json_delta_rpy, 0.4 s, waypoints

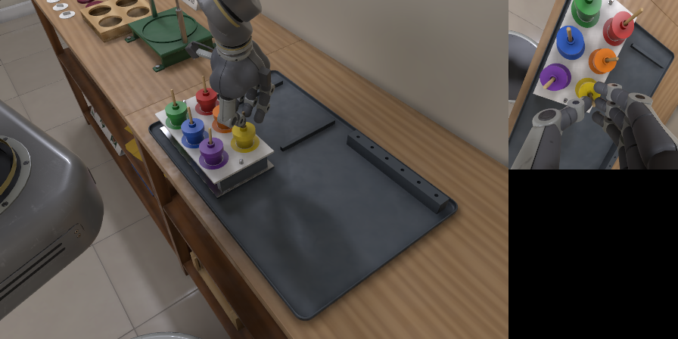R 535 59 144, 18 15 -97, 97 13 20, 3, tips 0 -15 176, 30 9 178, 0 12 179, -30 9 178. Camera 50 -412 690, 50 47 -73, 63 -77 -6

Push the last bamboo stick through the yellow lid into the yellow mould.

{"arm": {"position": {"x": -0.3, "y": 0.5, "z": 2.9}, "rotation": {"roll": -0.8, "pitch": -0.1, "yaw": 0.0}, "grip": 0.00, "thumb": {"thumb_x": 0.0, "thumb_y": 3.7, "thumb_z": -0.8}, "index": {"index_x": 0.0, "index_y": -1.8, "index_z": 0.3}, "middle": {"middle_x": 0.0, "middle_y": -3.0, "middle_z": -0.9}, "ring": {"ring_x": 0.0, "ring_y": -1.8, "ring_z": 0.3}}}
